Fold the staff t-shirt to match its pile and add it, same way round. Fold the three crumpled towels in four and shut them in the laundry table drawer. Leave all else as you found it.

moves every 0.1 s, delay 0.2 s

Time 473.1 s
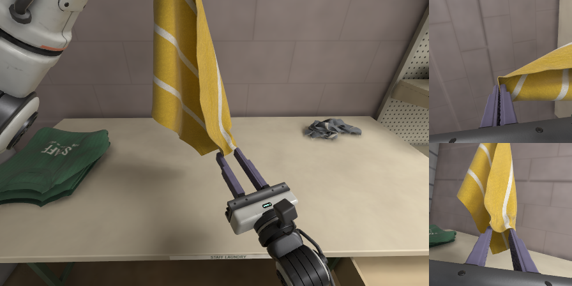C534 R507574350462483591592500539036e565617228 L482480373485517597500599483002e439521298 E500534

hold
hold
hold
hold
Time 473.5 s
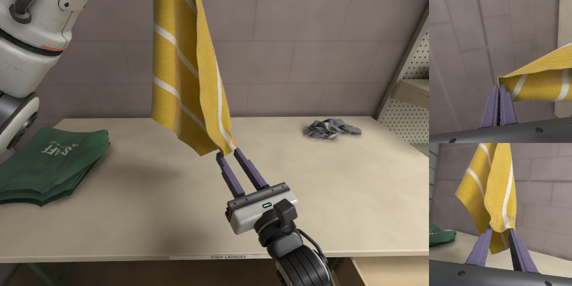C534 R507574350462483591592500539036e565617228 L482480373485517597500599483002e439521298 E500534

hold
hold
hold
hold
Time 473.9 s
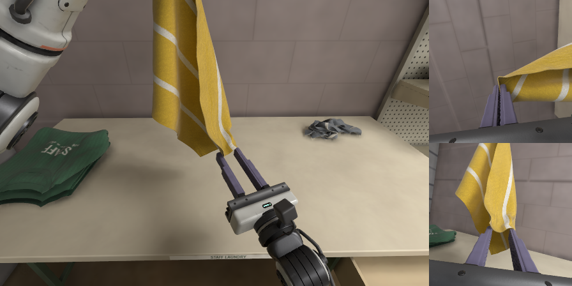C534 R507574350462483591592500539036e565617228 L482480373485517597500599483002e439521298 E500534

hold
hold
hold
hold
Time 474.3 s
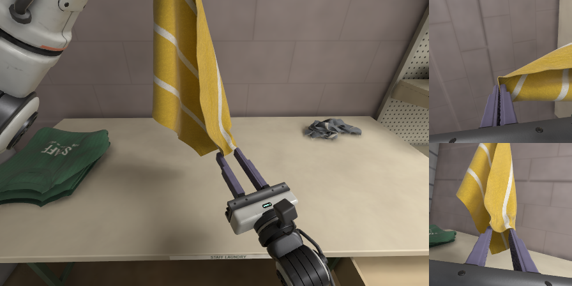C534 R507574350462483591592500539036e565617228 L482480373485517597500599483002e439521298 E500534

hold
hold
Re502500501
Re506500503
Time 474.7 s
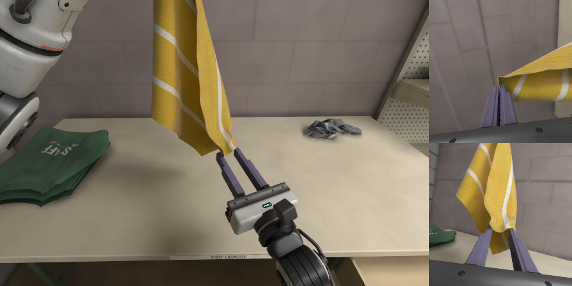C534 R507574350462483591592500539036e565617228 L482480373485517597500599483002e439521298 E500534

R500501500500500500508e508499504
R498505497e503500497
R495511494e496501489
R494513492e492502486
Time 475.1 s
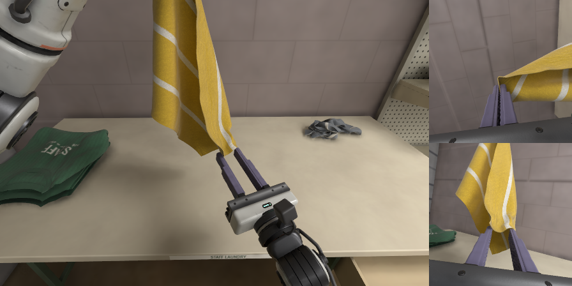C534 R507574349462483591592500539036e567617229 L482480373485517597500598483002e439520298 E500534

R495513492e491502485
R495513493e492501485
R495512493501500500500e492500487
R496508495e495500491
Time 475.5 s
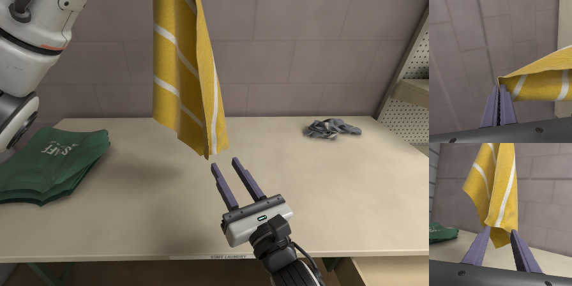C534 R504581346462483591592500539044e564617222 L482480373485517597500598483002e439520298 E500534

hold
hold
hold
hold
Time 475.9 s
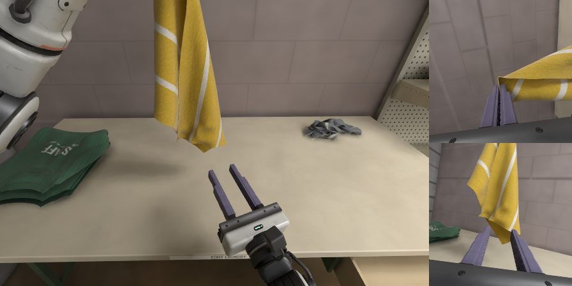C534 R503583345462482591592500539044e562617220 L482480373485517597500599483002e439520298 E500534

hold
hold
hold
hold
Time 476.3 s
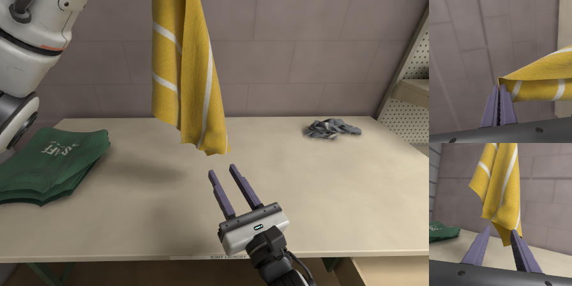C534 R503583345462482591592500539044e562617220 L482480373485517597500598483002e439520298 E500534

hold
hold
hold
hold
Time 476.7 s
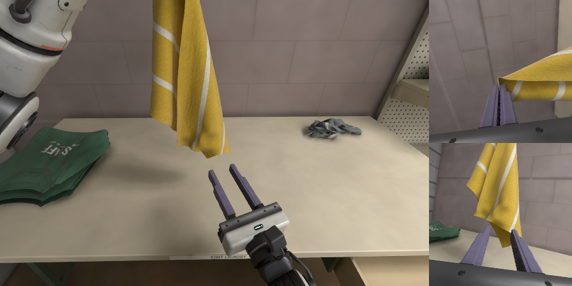C534 R503583345462482591592500539044e562617220 L482480373485517597500598483002e439520298 E500534

hold
hold
hold
hold
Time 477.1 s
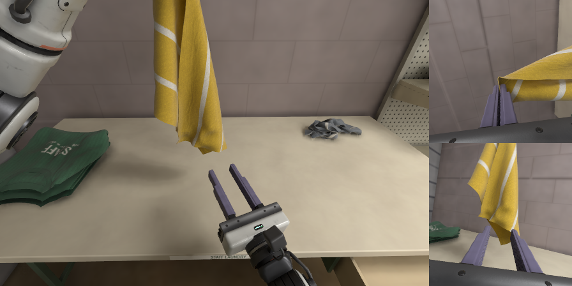C534 R503583345462482591592500539044e562617220 L482480373485517597500599483002e439520298 E500534

hold
hold
hold
hold
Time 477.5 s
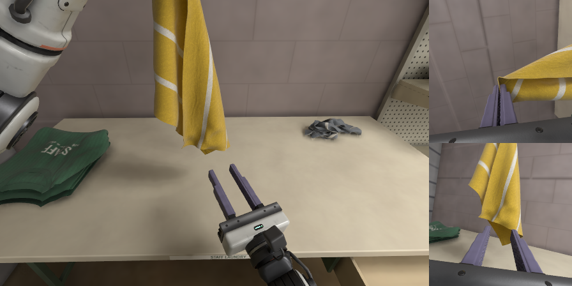C534 R503583345462482591592500539044e562617220 L482480373485517597500599483002e439520298 E500534

hold
hold
hold
hold
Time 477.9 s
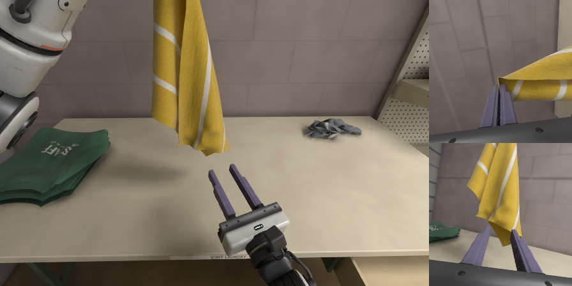C534 R503583345462482591592500539044e562617220 L482480373485517597500599483002e439520298 E500534

hold
hold
hold
hold
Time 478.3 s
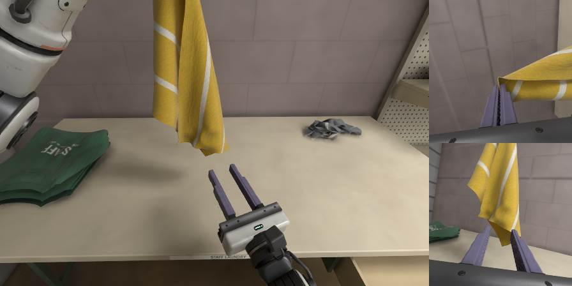C534 R503583345462482591592500539044e562617220 L482480373485517597500599483002e439520298 E500534

hold
hold
hold
hold
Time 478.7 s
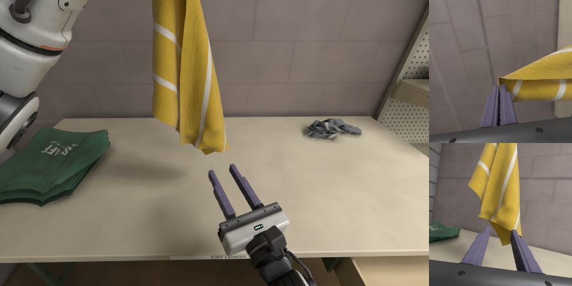C534 R503583345462482591592500539044e562617220 L482480373485517597500599483002e439520298 E500534

hold
hold
hold
hold
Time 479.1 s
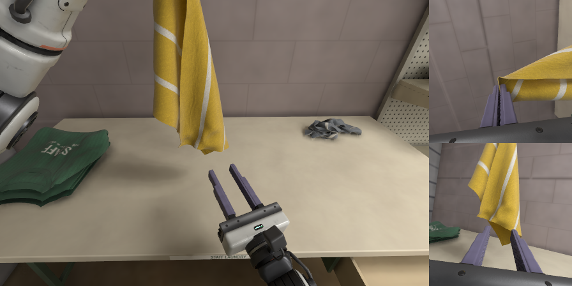C534 R503583345462482591592500539044e562617220 L482480373485517597500599483002e439520298 E500534

hold
hold
hold
hold
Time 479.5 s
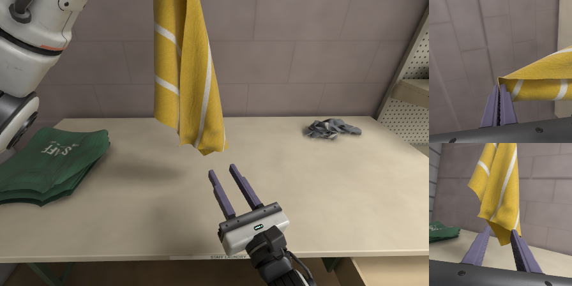C534 R503583345462482591592500539044e562617220 L482480373485517597500599483002e439520298 E500534

hold
hold
hold
hold
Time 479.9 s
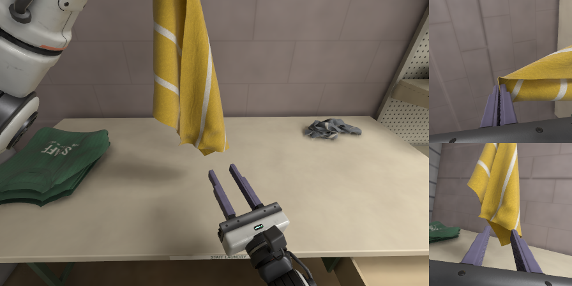C534 R503583345462482591592500539044e562617220 L482480373485517597500599483002e439520298 E500534

hold
hold
hold
hold
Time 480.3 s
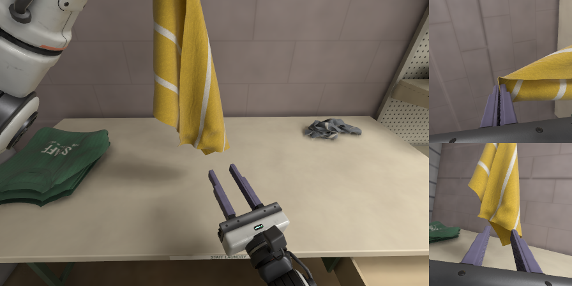C534 R503583345462482591592500539044e562617220 L482480373485517597500599483002e439520298 E500534

hold
hold
hold
hold
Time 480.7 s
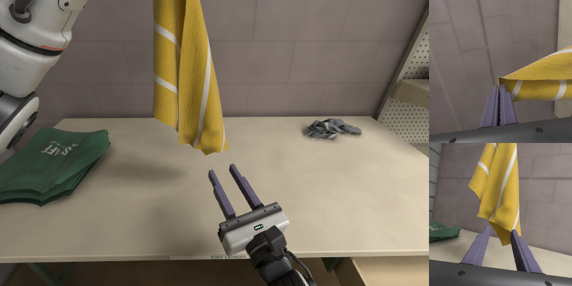C534 R503583345462482591592500539044e562617220 L482480373485517597500599483002e439520298 E500534

hold
hold
hold
hold
hold
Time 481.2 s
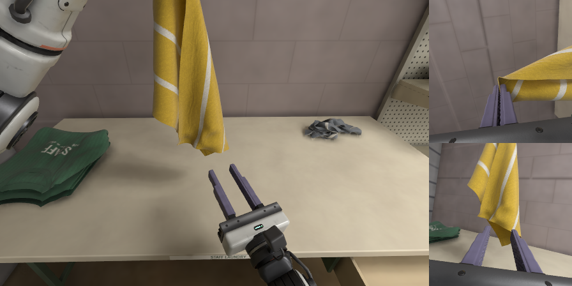C534 R503583345462482591592500539044e562617220 L482480373485517597500599483002e439520298 E500534

hold
hold
hold
hold
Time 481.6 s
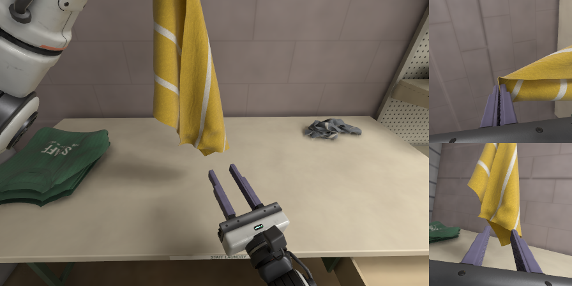C534 R503583345462482591592500539044e562617220 L482480373485517597500599483002e439520298 E500534

hold
hold
hold
L499499499501499496500
L498499499503497492500
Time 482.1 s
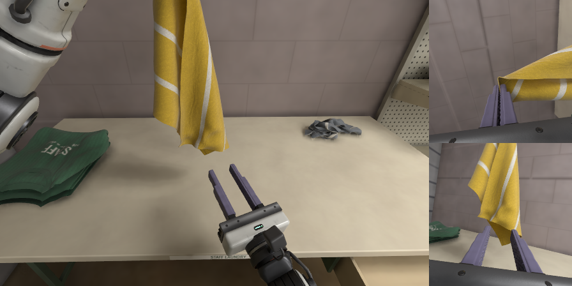C534 R503583345462482591592500539044e562617220 L482480373485517597500599483002e439520298 E500534

L498500499503496490500
L498501499503496490500e500500500
L497500498503496491500
R500500500 L497499498503496491500
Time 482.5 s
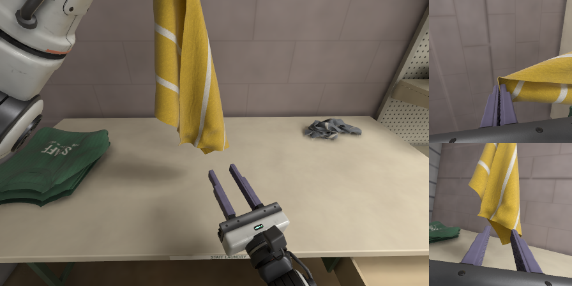C534 R503583345462482591592500539044e562617220 L481480373483516597513598487002e439521298 E500534

L498500499502497490500
L498500499503496490500
L497500498503496490500
L498500498503496490500
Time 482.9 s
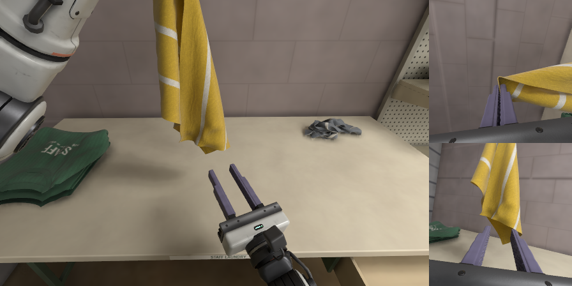C534 R503583345462482591592500539044e562617220 L480480372479514597528596492002e441522298 E500534

L498499498503496491500
L498500499503496491500
L497500499503496490500
L497500498503496490500
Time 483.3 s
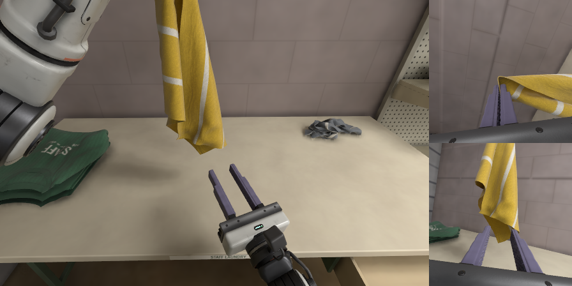C534 R504583345462482591592500539044e562617220 L479480371475513596542591498002e443523298 E500534

L497500498503496491500
L498500498503497491500
L498500499503497490500
L498500498503496490500
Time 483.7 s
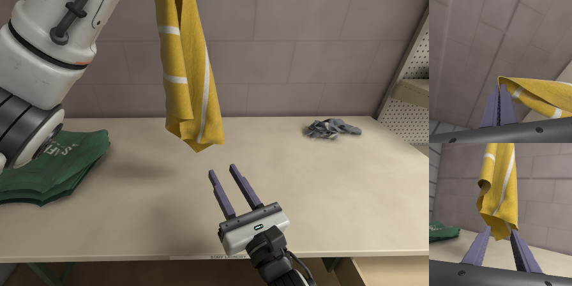C534 R504583345462482591592500539044e562617220 L478480370472513595554584505002e445525298 E500534

L497500498503496490500
L497500498503496490500
L497500498503496491500
L498500498503496491500
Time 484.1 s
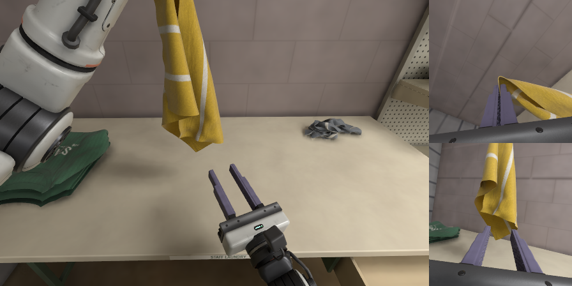C534 R503583345462482591592500539044e562617220 L477480370469513594566574512002e447525298 E500534

L498500499503496490500
L498500499503496490500
L497500498503496491500
L498501498503497491500
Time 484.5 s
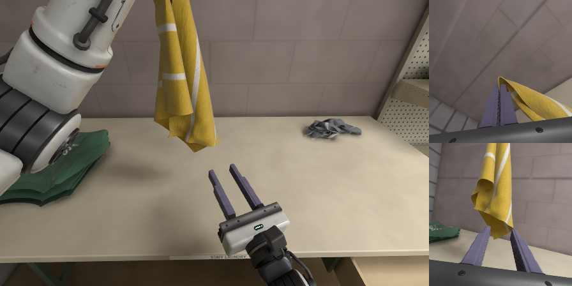C534 R504583345462482591592500539044e562617220 L476480369465514593576563519002e449526298 E500534

L498501498503497490500
L498500498502496491500
L498500499501497495500
L500500500501499498500
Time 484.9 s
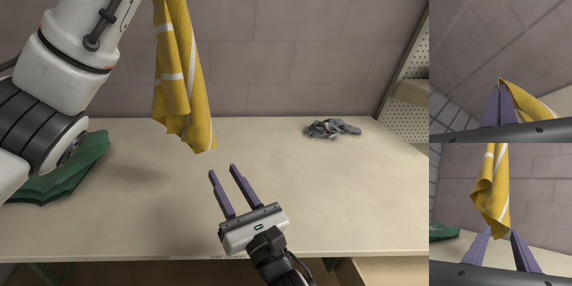C534 R504583345462482591592500539044e562617220 L475480368463516591583550525002e452526298 E500534

L500500500
hold
hold
hold
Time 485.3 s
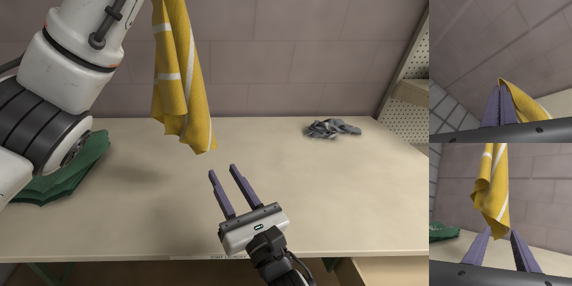C534 R504583345462482591592500539044e562617220 L474480368461516591584547527002e452526298 E500534

hold
hold
hold
hold
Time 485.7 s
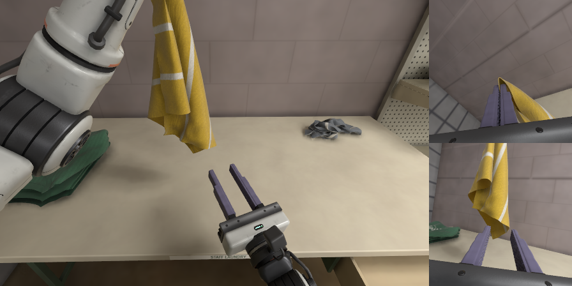C534 R504583345462482591592500539044e562617220 L474480368461516591584547527002e452526298 E500534

hold
hold
hold
hold
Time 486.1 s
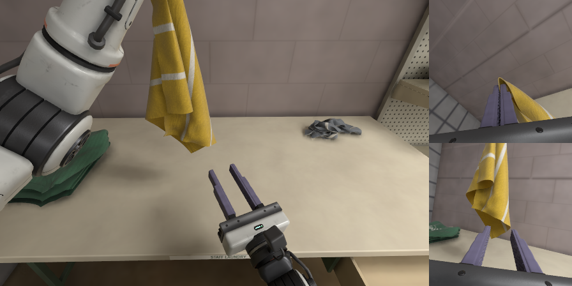C534 R504583345462482591592500539044e562617220 L474480368461516591584547527002e452526298 E500534

hold
hold
hold
hold
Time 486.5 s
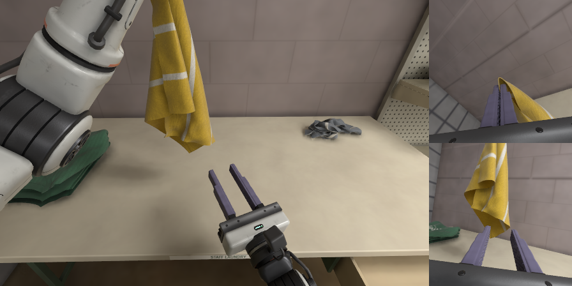C534 R504583345462482591592500539044e562617220 L474480368461516591584547527002e452526298 E500534

hold
hold
hold
hold
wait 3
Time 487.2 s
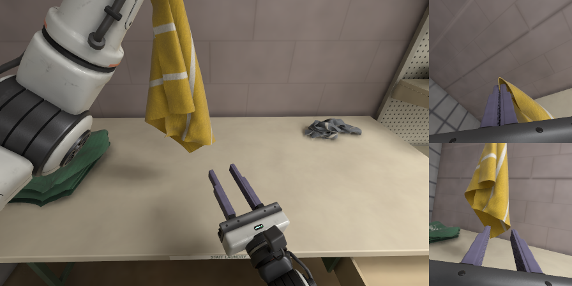C534 R504583345462482591592500539044e562617220 L474480368461516591584547527002e452526298 E500534

hold
hold
hold
hold
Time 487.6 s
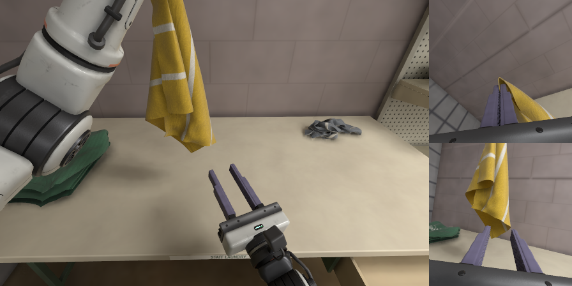C534 R504583345462482591592500539044e562617220 L474480368461516591584547527002e452526298 E500534

hold
hold
hold
hold
